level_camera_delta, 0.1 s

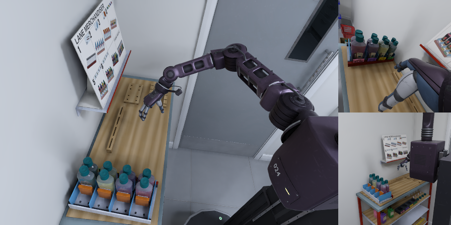R 9 706 633, 9 98 -15, -87 0 -50, 81, tips 13 -11 103, 20 89 104, 5 89 105, -8 34 55, -18 33 50. Base. Camera 954, 9 73 68, 99 -12 0

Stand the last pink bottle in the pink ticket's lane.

done
